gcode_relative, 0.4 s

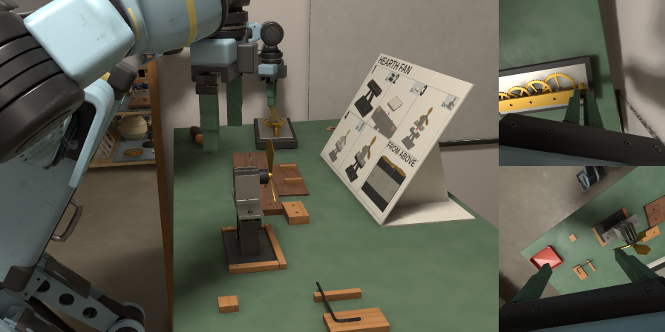R 345 -342 255, 0 0 -100, 34 94 0, 110. L 564 534 88, 0 0 -100, 48 88 0, 8. Base. Camera 295 -996 440, 12 93 -34, 99 -13 -2

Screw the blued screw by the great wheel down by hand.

T2 G91 G1 X0.0 Y0.0 Z0.0 A0.0 B0.0 C-45.4 S0.0
